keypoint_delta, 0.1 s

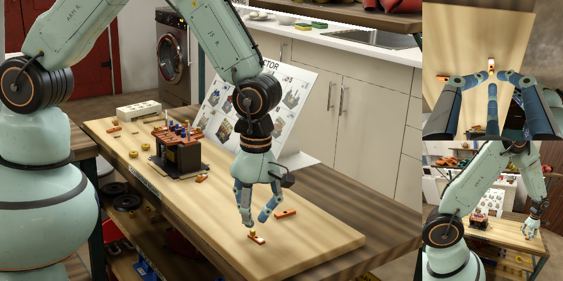R 84 514 869, 0 100 0, -99 0 -11, 19, tips 0 -17 147, 15 9 146, -15 9 147. Base. Camera 589, 0 37 93, 100 0 0

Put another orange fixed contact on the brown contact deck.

R501507502t500500500i500500500m500500500
